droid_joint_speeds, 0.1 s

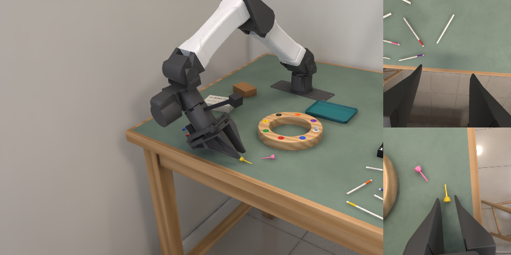R joints -2 49 68 72 57 72, 483 -190 27, -12 54 -83, 98 22 0, 23. L joints 0 23 75 80 89 -1, 398 297 127, 3 -2 -100, 3 100 -2, 75. Camera 1073 344 535, -57 -67 -48, -73 68 -9

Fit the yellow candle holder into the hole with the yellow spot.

[0.00, -0.11, 0.40, -0.36, -0.03, 0.15, 0.69, 0.00, 0.00, 0.00, 0.00, 0.00, 0.00, 0.00]
